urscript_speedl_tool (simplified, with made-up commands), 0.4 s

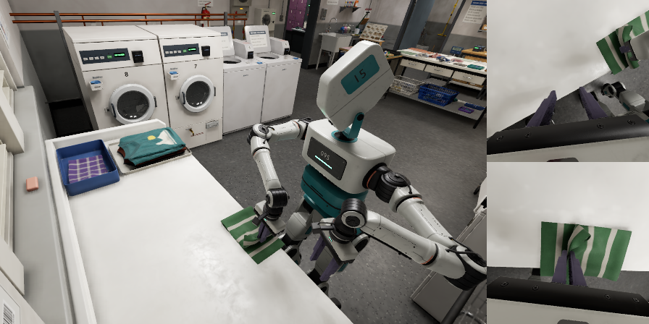R 125 841 679, -10 98 15, -57 -18 80, 6. L 289 733 483, -12 99 3, -26 -6 96, 59. Base. Camera 1731, 3 57 82, 100 -6 0

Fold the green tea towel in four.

right: speedl(in_tool([-0.002, -0.045, -0.003, 0.00, 0.00, 0.00]), a=5)
right: rq_move(243)
left: speedl(in_tool([0.000, 0.000, 0.000, 0.00, 0.00, 0.00]), a=5)
left: rq_move(138)
set_base([0.000, 0.000, 0.000])
